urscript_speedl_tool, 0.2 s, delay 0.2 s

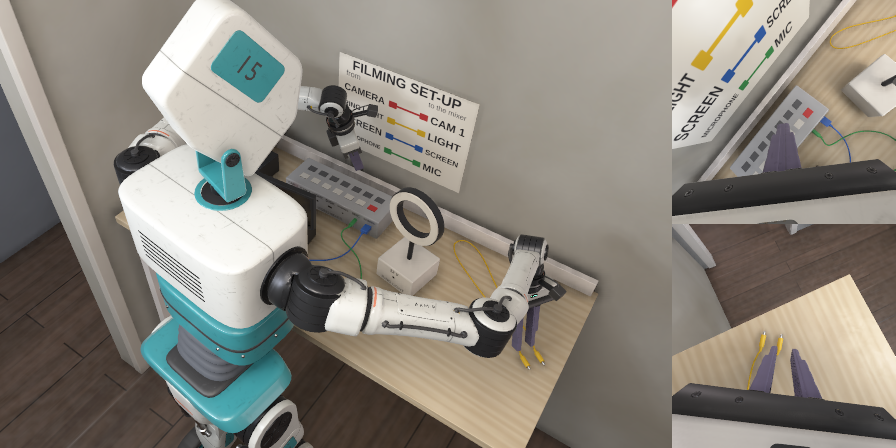R 474 1201 779, 12 95 -29, -93 1 -36, 26. L 88 1069 1259, 29 94 21, 23 14 -96, 0. Base. Camera 2049, 2 72 69, 100 -2 0

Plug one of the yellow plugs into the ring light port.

speedl(in_tool([0.005, -0.006, 0.005, 0.00, 0.01, 0.01]), a=5) # right
rq_move(204) # right
speedl(in_tool([0.000, 0.000, 0.000, 0.00, 0.00, 0.00]), a=5) # left
rq_move(255) # left
set_base([0.000, 0.000, 0.00])
